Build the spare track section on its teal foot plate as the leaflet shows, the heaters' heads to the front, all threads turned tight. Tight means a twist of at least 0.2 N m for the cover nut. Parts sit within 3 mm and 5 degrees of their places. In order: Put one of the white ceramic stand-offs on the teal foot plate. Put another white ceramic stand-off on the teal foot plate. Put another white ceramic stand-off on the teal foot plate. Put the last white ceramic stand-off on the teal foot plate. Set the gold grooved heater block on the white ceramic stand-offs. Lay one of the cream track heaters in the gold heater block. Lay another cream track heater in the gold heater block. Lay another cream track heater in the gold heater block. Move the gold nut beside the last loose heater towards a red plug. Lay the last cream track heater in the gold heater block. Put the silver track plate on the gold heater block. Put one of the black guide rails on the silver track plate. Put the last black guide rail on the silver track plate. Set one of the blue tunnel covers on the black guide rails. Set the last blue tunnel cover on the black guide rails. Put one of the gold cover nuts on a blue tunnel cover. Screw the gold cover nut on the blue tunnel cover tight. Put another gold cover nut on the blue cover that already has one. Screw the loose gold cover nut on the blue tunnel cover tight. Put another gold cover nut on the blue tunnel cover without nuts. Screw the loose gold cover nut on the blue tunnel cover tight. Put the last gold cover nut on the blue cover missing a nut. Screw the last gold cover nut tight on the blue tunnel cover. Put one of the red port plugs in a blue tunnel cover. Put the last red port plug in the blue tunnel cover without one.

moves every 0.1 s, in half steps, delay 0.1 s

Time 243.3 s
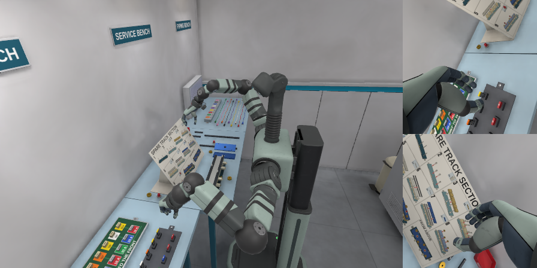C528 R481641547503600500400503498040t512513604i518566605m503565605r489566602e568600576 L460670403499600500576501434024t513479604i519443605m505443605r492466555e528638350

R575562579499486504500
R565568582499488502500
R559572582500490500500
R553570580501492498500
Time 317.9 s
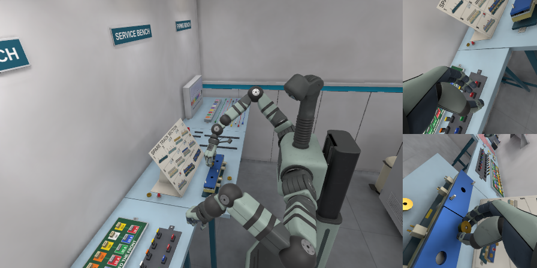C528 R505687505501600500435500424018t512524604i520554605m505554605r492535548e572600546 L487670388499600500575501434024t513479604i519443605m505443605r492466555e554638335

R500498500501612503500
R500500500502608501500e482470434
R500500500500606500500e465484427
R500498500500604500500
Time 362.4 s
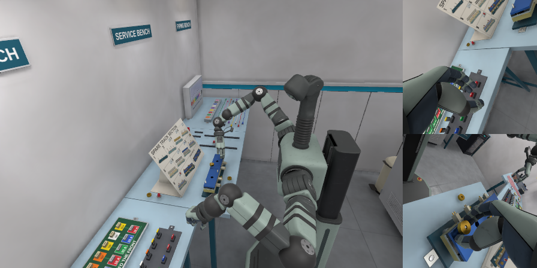C528 R522687527500600500519500402030t512518604i520560605m505561605r491534555e576603552 L486670388499600500575501434024t513479604i519443605m505443605r492466555e554638336

R504498500500422500500t500505500i500495500m500495500
R504498500500450500500t500505500i500494500m500495500
Rt500504500i500494500m500495500
Rt500499500i500499500m500495500
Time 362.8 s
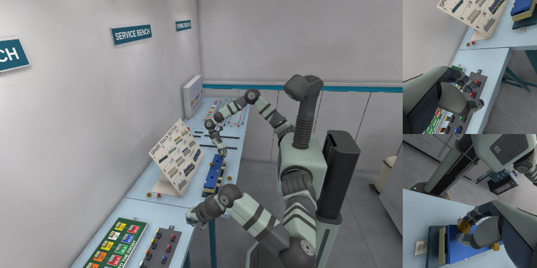C528 R522687526500600499555499417020t512522605i520555606m505555605r491534555e567602543 L486670388499600500575501434024t513479604i519443605m505443605r492466555e554638335

Rm500495500
Rt501504499i500495499m500499499
R504500501500520500500t501513497i499491498m500495498r500500499
R503502503500548500500t502520494i499488497m499492496r500500498
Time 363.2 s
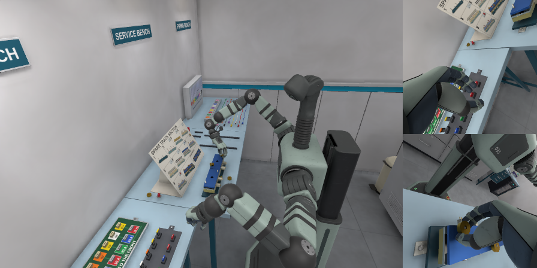C528 R522687526500600499553499415019t512522604i520554606m506553605r491534555e568602543 L486670388499600500575501434024t513479604i519443605m505443605r492466555e554638335

R503500503500576500500m499492496
R503500503500598500500t504520494i498489496m499491496r500500498e578512572
R504500501500608500500t505521493i497488496r500500498
R504500501500610500500r500500498
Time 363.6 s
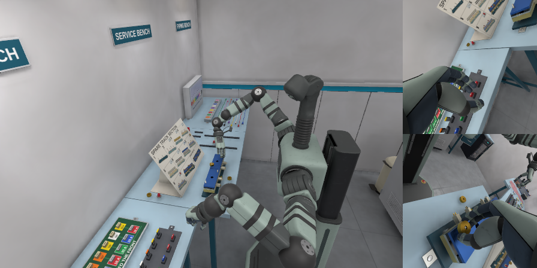C528 R522687526500600499494499400016t511524604i520553606m505552605r491534553e580603555 L486670388499600500575501434024t513479604i519443605m505443605r492466555e554638335

R504500501500612500500r500500498
R504500500500612500500r500500498e562502523
R503500499500610500500
R503500499500610500500i499487496r500501498
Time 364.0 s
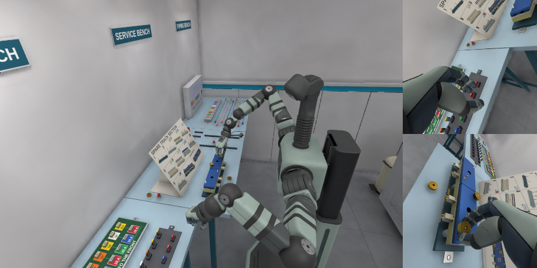C528 R522687526500600499416499446016t511524604i519553606m504552605r491534550e598603563 L486669389499600500575501434024t513479604i519443605m505443605r492466555e554638335

R503500497501606498500e480464463
R503500497503598499500e456476464
R503500497502592501500r500501498e432476453
R503500497500590500500t507522492
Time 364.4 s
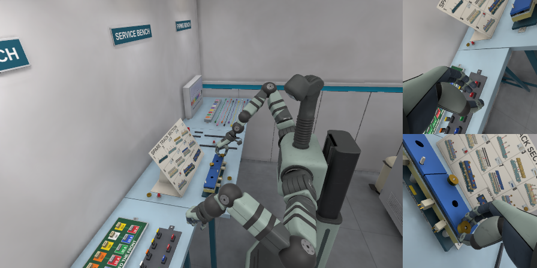C528 R522687527500600499402501518016t510524604i521553606m505552605r491536548e590597555 L486669389499600500575501434024t513479604i519443605m505443605r492466555e554638336

R503500497500590500500e414452387
R501500496502596501500
R500500496503606499500
R499500497501612498500
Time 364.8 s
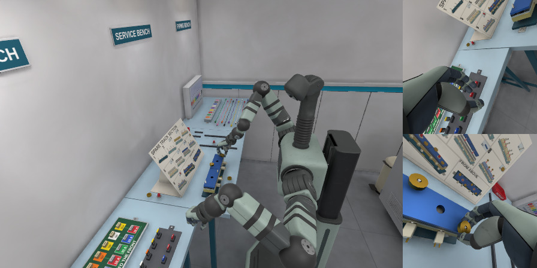C528 R522687527500600499431501572016t511524604i521553606m505552605r491536547e578590537 L487670388499600500575501434024t513479604i519443605m505443605r492466555e554638336

R499500497500612500500i497487495
R501500498500612500500e443526425
R501502498500610500500e452528424
R499500497502596501500e461528434
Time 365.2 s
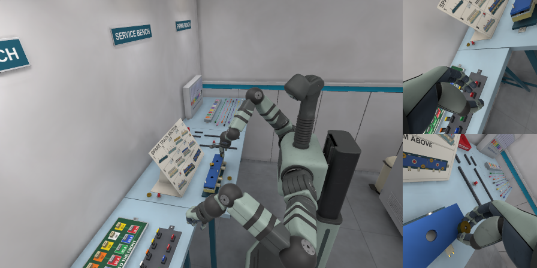C528 R522687527500600499518501598016t511523604i520553606m504552605r491536547e562594513 L486670388499600500575501434024t513479604i519443605m505443605r492466555e554638336

R499500497500576500500t506519494i498489496m500493497
R498500499500548500500t502508499i499495499m500497499
Rt500499500i500499500m500499500
R500500500500482500500t500499500i501500500m500500499
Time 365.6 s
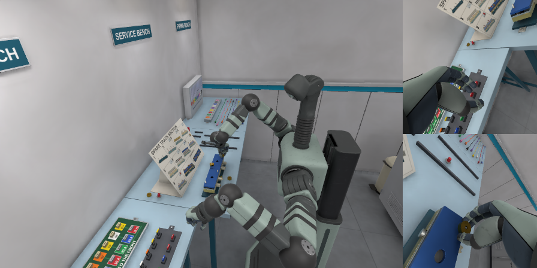C528 R522687527500600500553500585018t510523604i520554606m504553605r491536547e557598509 L486670388499600500575501434024t513479604i519443605m505443605r492466555e554638336

R500500500498448499500t501499500i500500499
R500500500498418499500i500501500m500501500
R500500500500400500500t501498500i499502500m500502500
R503500499499392502500t501494499i499507499m500506500r500499502
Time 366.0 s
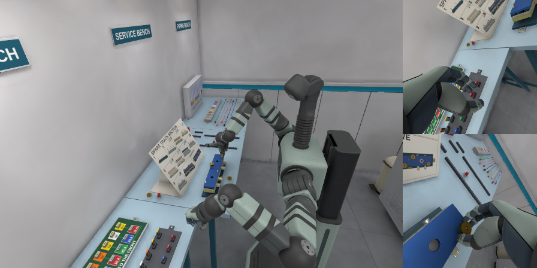C528 R522687527501600500511500599021t511521605i520556606m504555605r491536547e562593510 L486670388499600500575501434024t513479604i519443605m505443605r492466555e554638336

R503500499499388502500t501495500i500506500m501507500r500499504
R502498501500390500500t501498500i500503500m501505500r500498505
R501498503500392500500m501501500r500499505
R501500503500398500500t501501500r500499504e566508627
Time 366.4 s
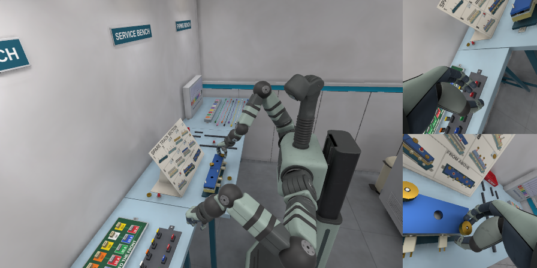C528 R522687526501600500427501568032t512517604i520561606m505561605r491534552e578585526 L486670388499600500575501434024t513479604i519443605m505443605r492466555e554638336

R501500503499406502500r500500503
R501498503500410500500
R501498503500408500500
R502500501500406500500
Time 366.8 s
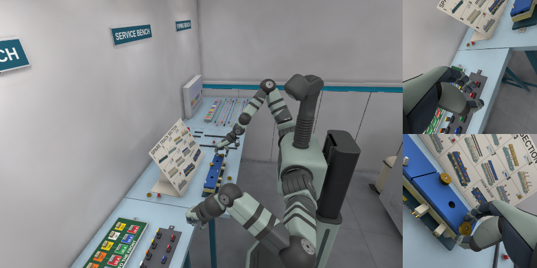C528 R522687526501600499401501513031t513517604i520561606m505561605r491534555e589591547 L486670389499600500575501434024t513479604i519443605m505443605r492466555e554638336

R504500501500400500500
R502498501502392501500
R502498501501390503500
R502500501499388502500
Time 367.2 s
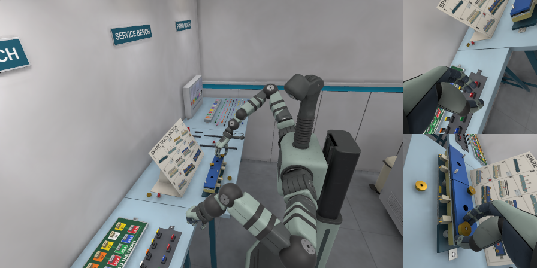C528 R522687526500600499420500440031t513517604i520561606m505561605r491534555e598602562 L487669389499600500575501434024t513479604i519443605m505443605r492466555e554638335

R502500501500388500500
R502500501500388500500
R503500499500390500500
R505500498500392500500t500501500i500497499m500499500
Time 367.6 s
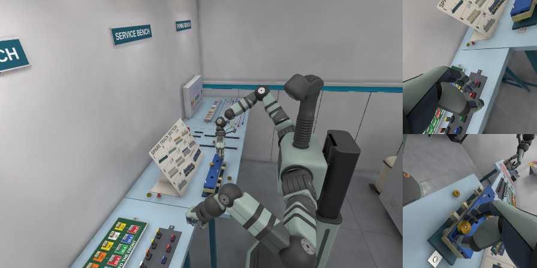C528 R521687527500600500502500400031t513517604i520561606m505561605r491534555e580603555 L486670389499600500575501434024t513479604i519443605m505443605r492466555e554638336

R505498498500406500500t500504500i500494499m500496500
R504498500501426498500t500504500i500495500m500496500
R504498500501458498500t500504500i500496500m500495500
R504500501500486500500t500504500i500496500m500495500
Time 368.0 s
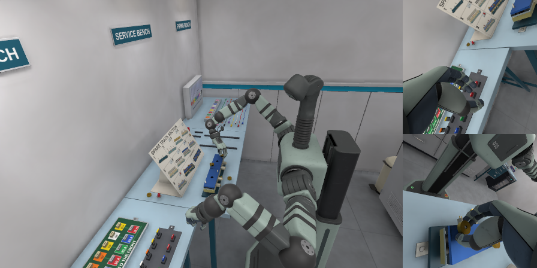C528 R522687526501600500554500416022t513521604i520556605m505556605r491534555e567602543 L486670388499600500575501434024t513479604i519443605m505443605r492466555e554638335

Rt500499500i500501500m500495500
Ri500501500m500495500
R504500501500504500500t500504499i500497499m500499499
R502500501500526500500t501512498i499493499m500496498r500500499
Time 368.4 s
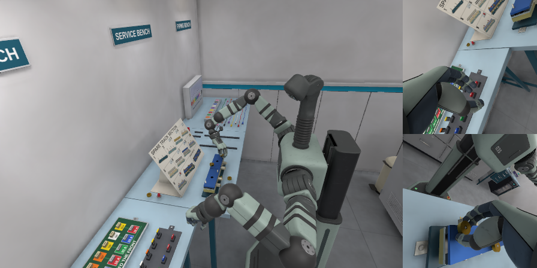C528 R522687526500600500555500416021t513521604i520556605m505553606r491534555e567602543 L486670388499600500575501434024t513479604i519443605m505443605r492466555e554638335

R501500503500554500500t502518495i499491498m499493497r500500497
R503500503500582500500t502515496i499493498m499494497e565512571
R504498501499600502500t502515496i499492498m500493498r500500498
R504498501499608502500i498491498r500500498
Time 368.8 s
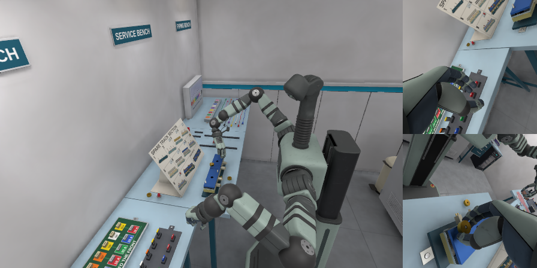C528 R522687526500600500510500401017t512523604i520554605m505552604r491534552e576603552 L486670388499600500575501434024t513479604i519443605m505443605r492466555e554638335

R504500500500610500500t504517495i498490497m500492497r500500498
R504500500500610500500t504519494m499491496r500500498
R504500500500610500500t505521493i499489496m499490496r500500498
R504500500500610500500m500491496r500501498
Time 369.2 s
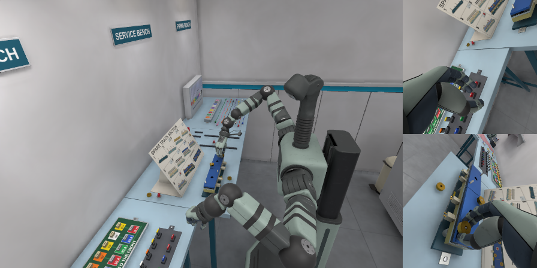C528 R522687526500600499433500426016t511523604i520553605m505552605r491534550e594605563 L486670389499600500575501434024t513479604i519443605m505443605r492466555e554638335

R503500497500610500500r500501498
R503500497500604500500t506521493e473468464
R503500497500596500500e451482467
R503500497500592500500t507521493m499491496r500501499e428476447
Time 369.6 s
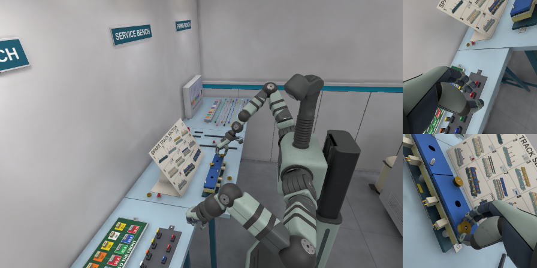C528 R522688526500600499400500497016t510523604i521553605m506552605r491535548e596599560 L486670389499600500575501434024t513479604i519443605m505443605r492466555e554638336

R503500497501590498500
R502500494501590498500
R502500494501598498500
R500500496500606500500
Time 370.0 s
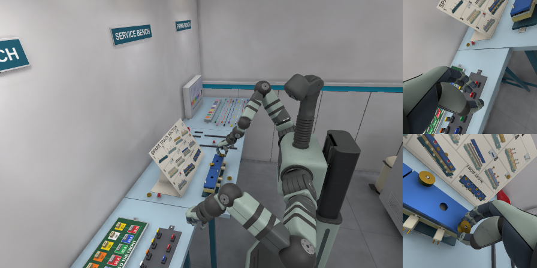C528 R522688527500600499421501561016t511524604i521553605m505552605r491536547e581592542 L486670389499600500575501434024t513479604i519443605m505443605r492466555e554638336

R500500496502610501500
R499500497503612499500
R499500497501612498500e444526421
R499500497500608500500e455528427
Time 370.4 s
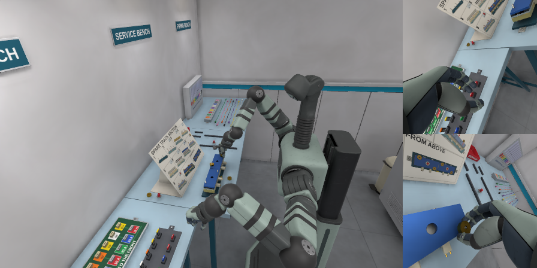C528 R522687527500600500502500600016t511523604i521553605m505552605r491536547e563593516 L486670388499600500575501434024t513479604i519443605m505443605r492466555e554638336

R499500497500592500500e461530445
R498500499500572500500t506516495i498492497m500493497e470526461
R498500499500542500500t502505499i499497499m500498499
R498500499500510500500t500499500i500501500m500501500
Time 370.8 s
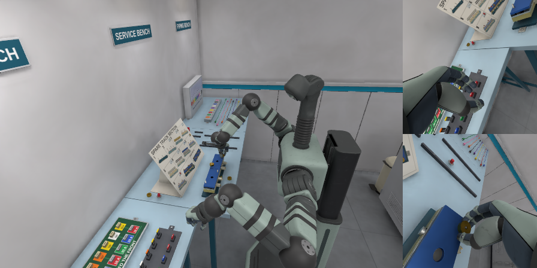C528 R522687527500600500551500586017t511523604i521554605m505552605r491536547e558597509 L486670388499600500575501434024t513479604i519443605m505443605r492466555e554638336

R498500499500474500500
R498500499498442499500t501499500
R500500500498414499500t501499500i500501500m500500499
R500500500500396500500t501497500i500503500m500502500
